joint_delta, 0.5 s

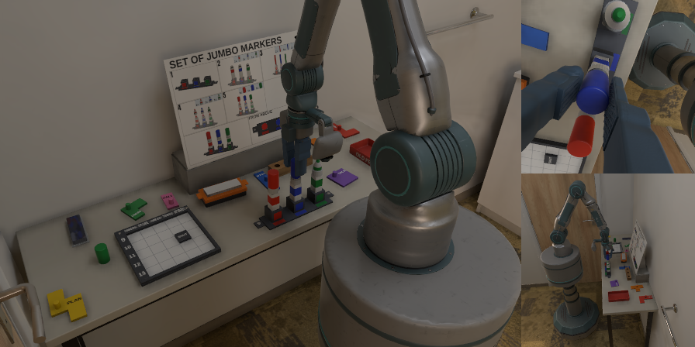R joints 17 26 134 1 21 -97, 389 -110 139, -2 1 -100, -98 21 2, 27. Torso joints 251. Base. Camera -233 610 784, 60 -56 -57, -70 -72 -2

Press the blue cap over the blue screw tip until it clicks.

R499519500501482499489 B500500500
